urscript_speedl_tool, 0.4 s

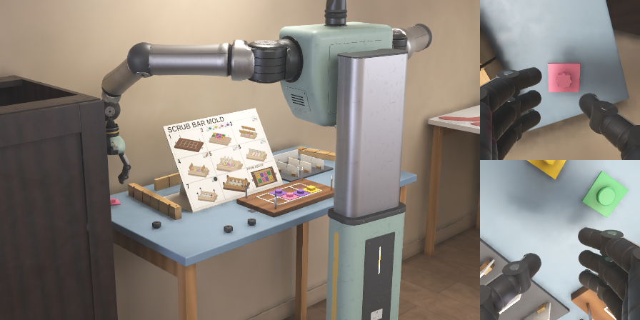R 378 686 2416, 0 100 1, 7 1 -100, 35, tips 0 -27 145, 23 25 146, 0 25 147, -23 25 146. L -429 702 2174, 1 100 -1, -96 0 -26, 35, tips 0 27 145, 23 -26 147, 0 -25 147, -23 -26 146. Base. Camera 1638, 0 28 96, 100 1 0

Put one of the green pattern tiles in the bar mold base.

speedl(in_tool([0.078, 0.140, 0.094, 0.01, 0.00, 1.25]), a=5) # right
rq_move(184) # right
set_thumb([0.000, 0.000, 0.000]) # right
set_index([0.000, 0.000, 0.000]) # right
set_middle([0.000, 0.000, 0.000]) # right
set_ring([0.000, 0.000, 0.000]) # right
speedl(in_tool([0.001, 0.000, 0.000, 0.00, 0.00, 0.00]), a=5) # left
rq_move(184) # left
set_thumb([0.000, 0.000, 0.000]) # left
set_index([0.000, 0.000, 0.000]) # left
set_middle([0.000, 0.000, 0.000]) # left
set_ring([0.000, 0.000, 0.000]) # left
set_base([0.000, 0.000, 0.000])
